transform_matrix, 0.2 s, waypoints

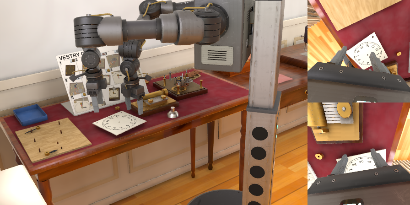R 439 86 48, -1 -3 -100, -91 41 0, 70. L 521 256 132, -1 -4 -100, 29 -96 3, 70. Base. Camera -242 1477 738, 36 -85 -39, -93 -37 -5
right matrix: -0.414 -0.910 -0.014 0.439 -0.910 0.414 -0.034 0.086 0.037 -0.001 -0.999 0.048; gripper: 0.070
left matrix: 0.957 0.288 -0.012 0.521 0.288 -0.957 -0.036 0.256 -0.022 0.031 -0.999 0.132; gripper: 0.070
base: 0.000 0.000 0.000

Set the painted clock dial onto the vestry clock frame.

right matrix: -0.415 -0.910 -0.013 0.439 -0.909 0.416 -0.033 0.086 0.035 -0.002 -0.999 0.049
left matrix: 0.832 0.555 -0.019 0.521 0.554 -0.832 -0.038 0.261 -0.037 0.021 -0.999 0.122
